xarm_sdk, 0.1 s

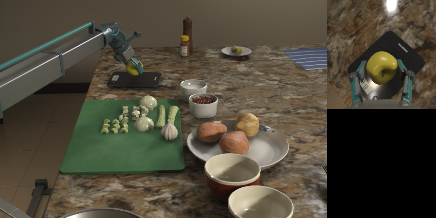R 545 1004 67, 36 44 -82, 68 -73 -10, 71. Camera 669 -881 738, 0 91 -42, 100 -1 -2
arm.set_servo_cartesian([545.0, 1004.4, 67.4, -173.2, -34.3, 39.1])
arm.set_gripper_position(632)

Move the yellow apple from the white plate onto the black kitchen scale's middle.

arm.set_servo_cartesian([543.4, 1005.5, 52.4, -173.2, -34.3, 39.1])
arm.set_gripper_position(584)
